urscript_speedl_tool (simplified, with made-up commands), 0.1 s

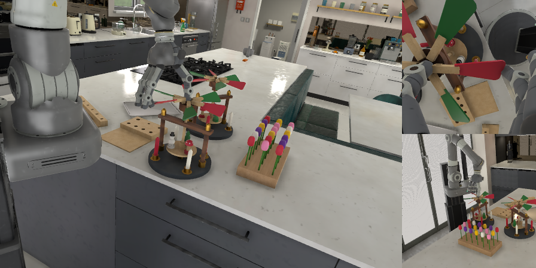R -63 306 892, 18 97 -15, -82 7 -57, 112, tips 0 -71 176, 30 101 174, 0 65 178, -30 96 176. Base. Camera 569, 6 43 90, 99 -14 0

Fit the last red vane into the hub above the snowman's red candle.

speedl(in_tool([0.000, 0.000, 0.000, 0.00, 0.00, 0.00]), a=5)
rq_move(90)
set_thumb([0.000, -0.090, 0.000])
set_index([0.000, 0.000, 0.000])
set_middle([0.000, 0.140, 0.010])
set_ring([0.000, 0.000, -0.010])
set_base([0.000, 0.000, 0.00])
